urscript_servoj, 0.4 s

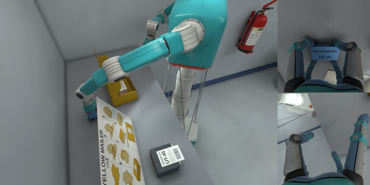R joints 42 25 -66 122 42 -111 119, 298 -99 137, 14 -8 -99, 85 -50 16, 69, tips 0 -42 123, 94 0 110, 0 41 123, -93 0 111. L joints 66 47 -115 48 120 -47 91, 505 463 13, -2 3 -100, -6 -100 -3, 64, tips 0 40 123, 40 0 123, 0 -38 124, -37 0 123. Torso joints 672. Base. Camera 5 929 891, 24 -61 -75, -95 -30 -6
servoj([0.7328, 0.4392, -1.1437, 2.1350, 0.7376, -1.9338, 2.0779]) # right
rq_move(115) # right
set_thumb([0.000, -0.042, 0.123]) # right
set_index([0.094, 0.000, 0.110]) # right
set_middle([0.000, 0.041, 0.123]) # right
set_ring([-0.093, 0.000, 0.111]) # right
servoj([1.1448, 0.8231, -1.9997, 0.8300, 2.0923, -0.8147, 1.5943]) # left
rq_move(125) # left
set_thumb([0.000, 0.040, 0.123]) # left
set_index([0.040, 0.000, 0.123]) # left
set_middle([0.000, -0.038, 0.124]) # left
set_ring([-0.037, 0.000, 0.123]) # left
set_torso([0.672])
set_base([0.000, 0.000, 0.0000])

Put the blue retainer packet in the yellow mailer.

set_index([0.097, 0.000, 0.108]) # right
set_ring([-0.096, 0.000, 0.108]) # right
servoj([1.1416, 0.8184, -1.9995, 0.8237, 2.0940, -0.8197, 1.5914]) # left
rq_move(161) # left
set_thumb([0.000, 0.025, 0.120]) # left
set_index([0.019, 0.000, 0.118]) # left
set_middle([0.000, -0.018, 0.118]) # left
set_ring([-0.018, 0.000, 0.117]) # left
set_base([0.000, 0.000, -0.0001])
